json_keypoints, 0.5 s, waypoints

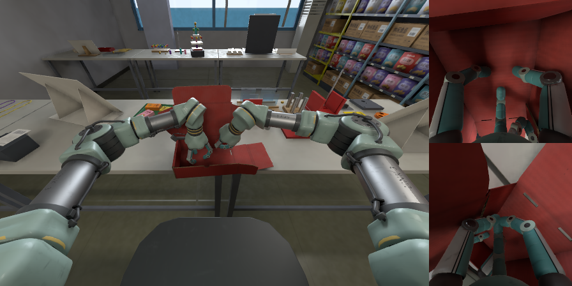R 591 -28 45, 33 34 -88, -91 -14 -39, 0, tips 0 -8 146, 2 4 144, -10 0 147. L 547 74 15, 2 0 -100, 87 49 2, 43, tips 0 32 144, 25 -13 143, -25 -13 144. Base. Head 0 42. Camera 106 0 506, 74 0 -68, 0 -100 0
{"right": {"points": [552.2, -68.7, 151.2, 600.5, -27.1, 49.0, 582.3, -29.9, 41.2], "thumb": [0.0, -8.5, 146.0], "index": [2.4, 4.1, 144.1], "middle": [-9.8, 0.1, 147.5]}, "left": {"points": [544.3, 74.3, 134.7, 574.0, 89.6, 15.3, 519.1, 58.9, 14.2], "thumb": [0.0, 32.1, 144.4], "index": [24.6, -13.2, 143.4], "middle": [-25.1, -13.4, 143.7]}, "base": [0.0, 0.0, 0.000], "head": [0.000, 0.742]}

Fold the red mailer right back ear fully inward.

{"right": {"points": [532.5, -115.6, 166.3, 576.0, -61.5, 67.9, 558.3, -65.9, 59.7], "thumb": [0.0, -6.3, 144.4], "index": [3.0, 0.0, 143.4], "middle": [-3.2, -0.7, 144.7]}, "left": {"points": [543.8, 74.6, 121.0, 575.9, 92.4, 1.1, 512.1, 57.0, 1.0], "thumb": [0.0, 34.9, 146.0], "index": [30.2, -17.1, 146.2], "middle": [-29.2, -16.6, 145.9]}, "base": [0.0, -0.1, 0.000]}
